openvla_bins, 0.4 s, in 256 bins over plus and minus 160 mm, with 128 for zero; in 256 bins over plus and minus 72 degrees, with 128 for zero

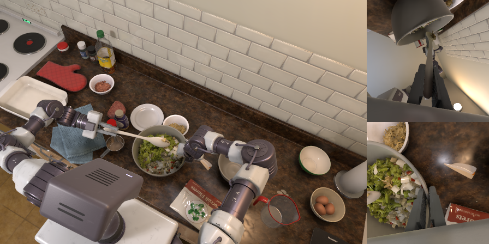R 13 155 1230, -14 26 96, 96 26 8, 10. L -277 45 1134, 95 30 6, 31 -94 -16, 14. Camera 1223, 6 -51 -86

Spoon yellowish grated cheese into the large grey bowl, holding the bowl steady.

128 128 128 128 128 128 1 128 127 128 123 126 127 1
